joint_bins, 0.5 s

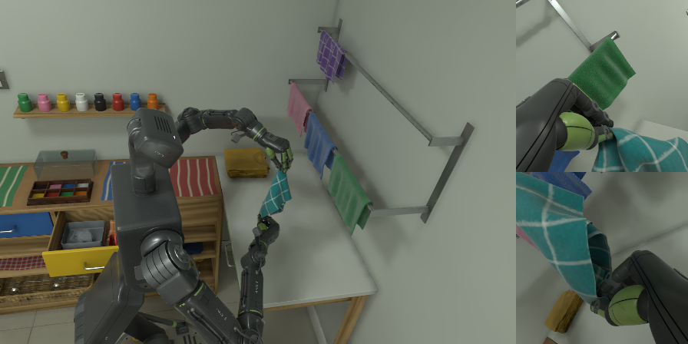R joints 38 34 -69 114 -11 -19 144, 436 83 388, 0 99 -12, 100 0 1, 0, tips 15 41 125, 21 51 126, 5 49 126, -12 47 121, -27 49 110. L joints 90 53 -63 114 83 -53 19, 495 92 598, 29 -33 -90, -62 65 -44, 0, tips 15 -42 125, 21 -53 126, 4 -51 126, -12 -47 122, -28 -49 109. Torso joints 471. Base. Camera -15 -852 1383, 32 73 -60, 94 -33 10

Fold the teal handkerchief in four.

193 154 90 168 174 65 105 0 128 128 128 128 128 128 128 128 128 128 128 128 128 128 128 111 151 133 133 136 147 109 0 128 128 128 128 128 128 128 128 128 128 128 128 128 128 128 129 128 128 128
